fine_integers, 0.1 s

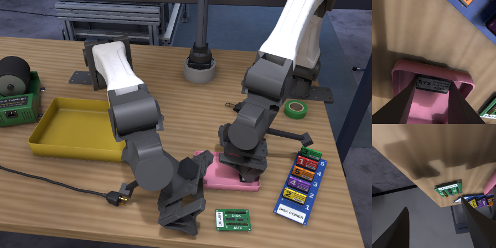R 554 35 52, 5 72 -69, -100 7 0, 75. L 402 147 17, 1 -25 -97, 100 6 -1, 47. Camera 952 61 644, -74 -8 -67, -11 99 0
55353,3499,5182,-16792,17967,7154,7500,40159,14734,1744,20228,21429,-2681,4671

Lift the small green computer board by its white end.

55333,3496,5133,-16796,17987,7161,7500,40187,14718,2244,20230,21420,-2683,3671
